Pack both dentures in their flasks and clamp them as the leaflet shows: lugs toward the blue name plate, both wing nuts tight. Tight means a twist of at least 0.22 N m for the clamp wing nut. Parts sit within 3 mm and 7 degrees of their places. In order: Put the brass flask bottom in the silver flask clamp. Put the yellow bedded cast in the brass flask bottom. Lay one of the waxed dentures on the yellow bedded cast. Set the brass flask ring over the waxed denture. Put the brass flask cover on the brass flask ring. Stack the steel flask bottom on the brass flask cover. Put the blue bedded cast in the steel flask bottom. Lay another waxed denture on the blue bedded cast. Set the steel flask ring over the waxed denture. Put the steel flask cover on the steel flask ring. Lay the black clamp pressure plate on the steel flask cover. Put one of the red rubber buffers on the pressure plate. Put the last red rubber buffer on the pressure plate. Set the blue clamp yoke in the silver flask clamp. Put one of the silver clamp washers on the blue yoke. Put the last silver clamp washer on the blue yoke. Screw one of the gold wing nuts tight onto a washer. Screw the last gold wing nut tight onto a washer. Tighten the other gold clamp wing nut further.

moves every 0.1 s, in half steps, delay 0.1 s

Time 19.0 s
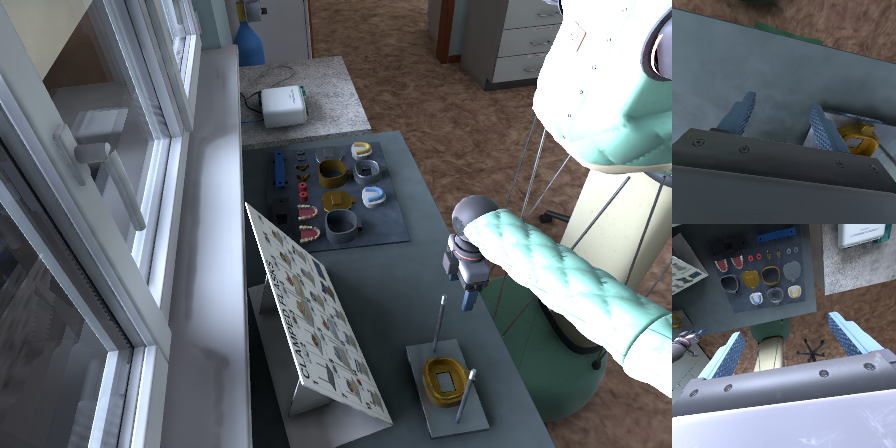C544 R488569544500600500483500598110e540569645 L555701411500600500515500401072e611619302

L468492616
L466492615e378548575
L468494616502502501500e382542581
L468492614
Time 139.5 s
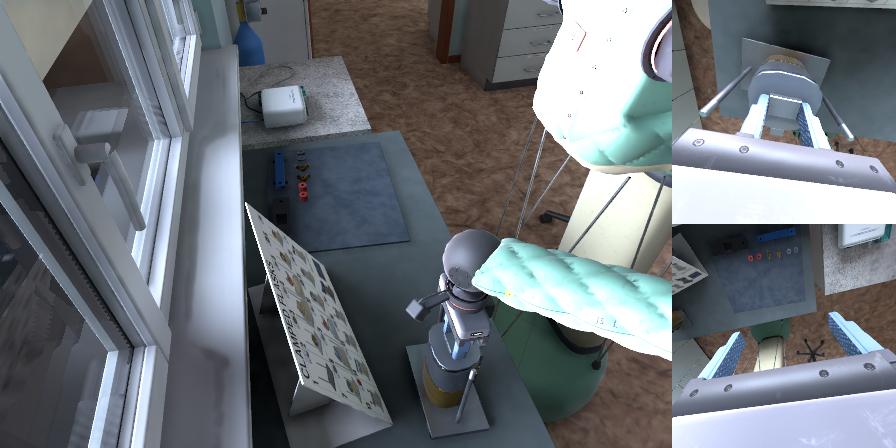C544 R488569544500600500483500598110e540569645 L542678361501600500486500599040e643590292

L502504501499498496500
L502508501
L501506503
L501502503
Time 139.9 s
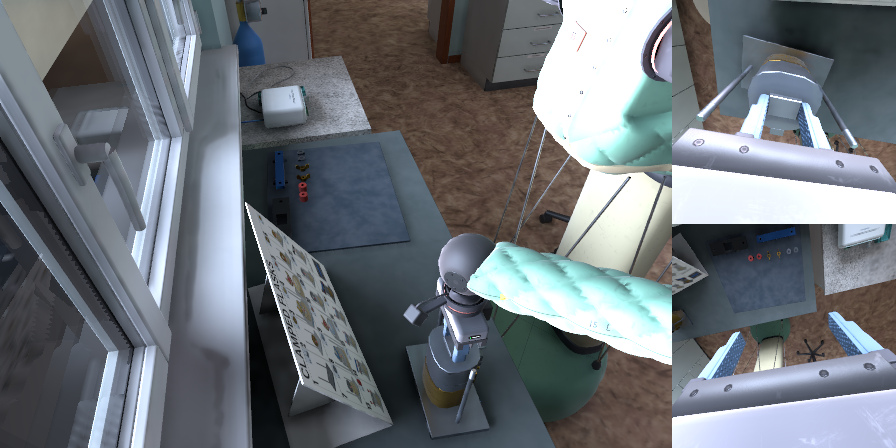C544 R488569544500600500483500598110e540569645 L543681361503600500485500599040e642590292

L501500503
hold
hold
L501498503500500500522
hold
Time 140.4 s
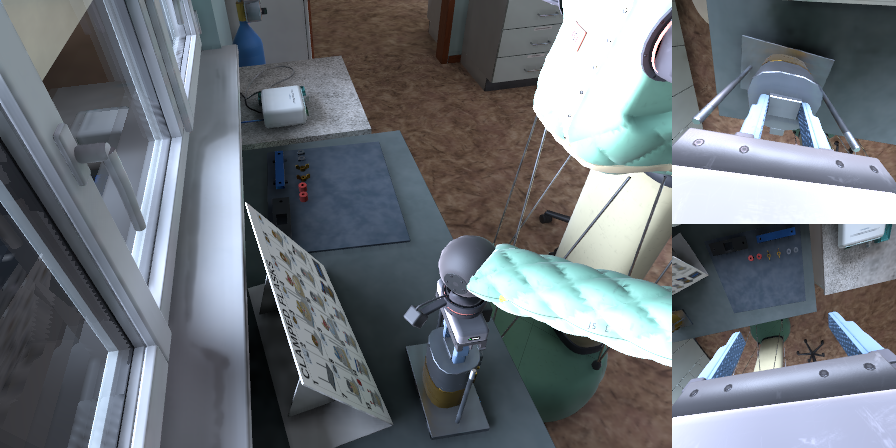C544 R488569544500600500483500598110e540569645 L543681361502600500485500599040e641591292

hold
hold
hold
hold
L502492501
